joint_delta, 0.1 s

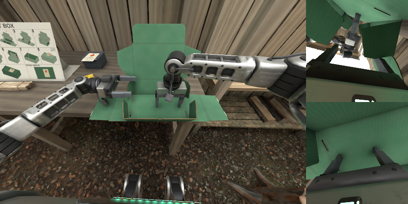R joints 86 24 -93 96 -95 85 -109, 433 -55 835, 1 0 -100, -4 100 0, 94. L joints 35 47 -40 90 145 -62 99, 456 112 925, 3 -100 0, 99 3 -10, 108. Torso joints 335. Base. Head 3 48. Camera 117 3 1206, 66 3 -75, 4 -100 0

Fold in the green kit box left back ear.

R493498495497496494500501 L467522513545504516501499 T499 B500500500
